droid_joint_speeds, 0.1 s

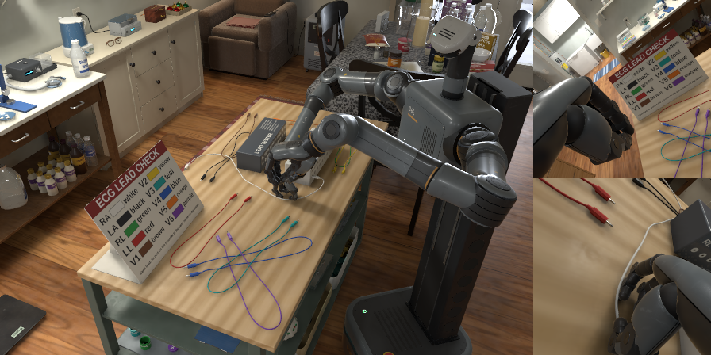R joints 46 71 -73 105 -135 75 -69, 458 -297 3, -13 10 -99, 55 -82 -16, 11, tips 17 27 108, 26 66 109, 6 44 75, -13 40 66. L joints 76 78 -54 116 82 -56 30, 615 140 425, 16 -10 -98, -84 52 -19, 0, tips 16 -42 122, 24 -53 125, 6 -51 124, -13 -52 121. Torso joints 702. Base. Camera 905 1117 1129, -21 -80 -57, -97 25 0

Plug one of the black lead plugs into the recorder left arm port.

[0.01, -0.20, -0.03, 0.22, -0.12, 0.29, 0.30, 0.88, 0.000, 0.000, 0.000, 0.000, 0.000, 0.000, 0.000, 0.000, 0.000, 0.000, 0.000, 0.000, 0.00, 0.00, 0.00, 0.00, 0.00, 0.00, 0.00, 1.00, 0.000, 0.000, 0.000, 0.000, 0.000, 0.000, 0.000, 0.000, 0.000, 0.000, 0.000, 0.000, 0.000, 0.000, 0.000, 0.00]
